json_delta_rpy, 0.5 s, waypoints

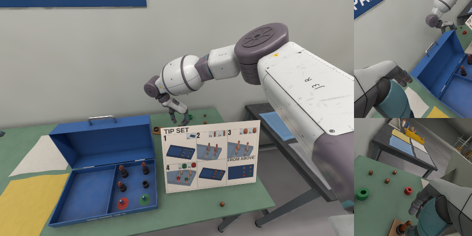R 760 -124 108, -1 0 -100, -44 -90 1, 26, tips 21 35 153, 30 80 155, 6 82 154. L 487 496 357, 1 1 -100, -90 44 -1, 119, tips 22 14 152, 30 -130 154, 6 -130 154. Base. Head -10 42. Camera 199 -14 649, 73 -13 -67, -17 -98 0

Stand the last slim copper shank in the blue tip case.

{"right": {"position": {"x": 0.4, "y": 0.8, "z": -37.7}, "rotation": {"roll": 0.0, "pitch": -0.5, "yaw": 0.5}, "thumb": {"thumb_x": 0.0, "thumb_y": 0.1, "thumb_z": 0.0}, "index": {"index_x": 0.0, "index_y": 1.0, "index_z": -0.1}, "middle": {"middle_x": -0.2, "middle_y": 0.7, "middle_z": 0.1}}, "left": {"position": {"x": 0.0, "y": -0.2, "z": 0.2}}}
